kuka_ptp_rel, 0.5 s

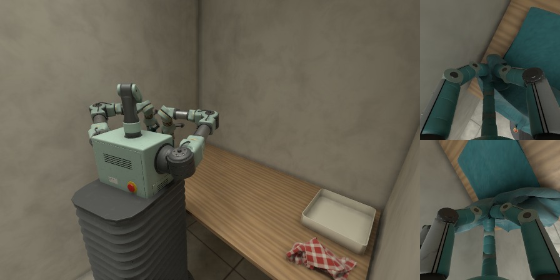R joints 102 -3 -87 95 -138 95 68, 498 181 1068, 48 28 -83, -86 -2 -50, 3, tips 0 -11 143, 7 4 142, -9 3 143. L joints 113 58 -105 106 -141 100 -38, 575 399 1067, 47 28 -84, 57 -82 5, 4, tips 0 12 144, 9 -3 144, -7 -7 143. Torso joints 355. Base. Camera -518 -599 1531, 84 40 -36, 43 -90 2

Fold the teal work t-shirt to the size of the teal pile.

R: PTP_REL {A1 -2.40, A2 1.36, A3 -1.16, A4 -2.33, A5 -1.06, A6 -3.08, A7 -1.78}
R: GRIP(15.5)
L: PTP_REL {A1 -3.47, A2 -3.20, A3 0.45, A4 -4.16, A5 -0.96, A6 -3.34, A7 1.50}
L: GRIP(18.3)
